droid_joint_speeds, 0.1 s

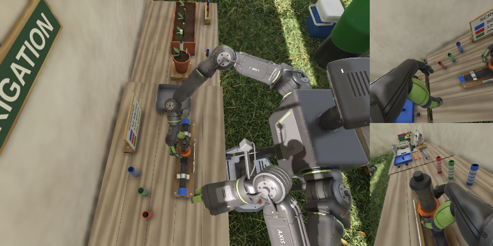R joints 106 16 -145 72 -156 -48 -55, 499 -5 107, -55 45 -71, 63 78 0, 51, tips 16 13 124, 24 79 125, 6 80 125, -10 43 56, -22 42 51. L joints 115 54 -73 119 85 -105 71, 417 219 364, 0 0 -100, -99 -17 0, 68, tips 15 -6 125, 24 -88 126, 7 -88 125, -10 -40 66, -22 -39 59. Torso joints 403. Base. Camera 504 276 983, -1 -44 -90, -100 1 1

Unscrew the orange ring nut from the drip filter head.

[-0.52, -0.55, 0.07, -1.46, -0.35, -1.46, -0.17, 0.61, 0.000, 0.000, 0.000, 0.000, 0.000, 0.000, 0.000, 0.000, 0.000, 0.000, 0.000, 0.000, 0.000, 0.000, 0.000, 0.00, 0.00, 0.00, 0.00, 0.00, 0.00, 0.01, 0.29, 0.000, 0.000, 0.000, 0.000, 0.000, 0.000, 0.000, 0.000, 0.000, 0.000, 0.000, 0.000, 0.000, 0.000, 0.000, 0.000, 0.000, 0.000, 0.00]
